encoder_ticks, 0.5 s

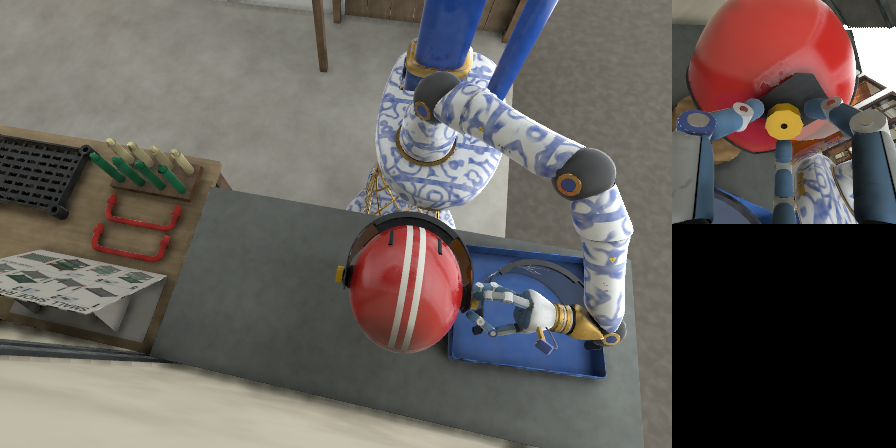R joints -53 69 -18 68 -45 112 -156, 477 143 205, -2 -100 0, -91 2 41, 45, tips 0 -30 147, 26 15 146, -26 15 147. Torso joints 514. Base. Camera 665 -84 1012, -35 -11 -93, -20 98 -4
1447,2831,1846,2824,1541,3323,274,45,0,-30,147,26,15,146,-26,15,147,514,0,0,2048

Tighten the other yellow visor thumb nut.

1449,2828,1850,2825,1540,3323,256,30,0,-24,147,22,13,146,-21,13,147,514,0,0,2048
